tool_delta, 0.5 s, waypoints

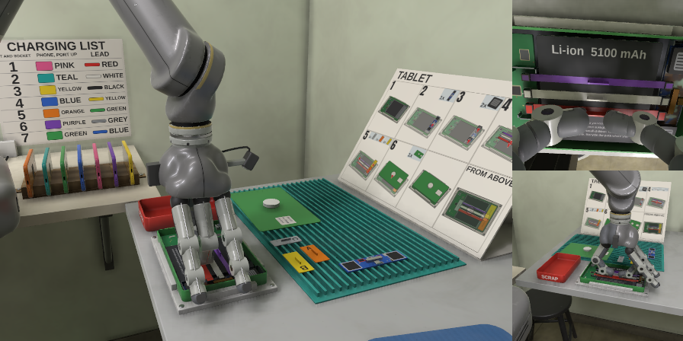R -91 325 592, 0 100 0, 38 0 -92, 13, tips 0 -20 158, 30 121 160, 0 16 160, -30 121 160. Camera 1152, 0 31 95, 100 0 0

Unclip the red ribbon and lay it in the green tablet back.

R500500500500500500487t500518489i500490507m500474482r500490507
